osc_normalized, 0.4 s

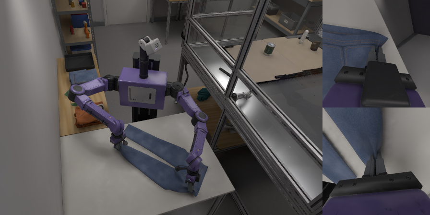R 463 -106 33, 0 0 -100, 82 -58 0, 8. L 708 375 36, 32 6 -94, 89 -36 28, 8. Base. Camera 1365 154 1329, -71 0 -70, -8 99 7

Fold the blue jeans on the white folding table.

[0.092, -0.054, 0.303, -0.010, -0.019, 0.194, 0.85, -0.076, 0.030, 0.150, -0.015, 0.090, -0.002, 0.90, 0.000, 0.000, 0.000]
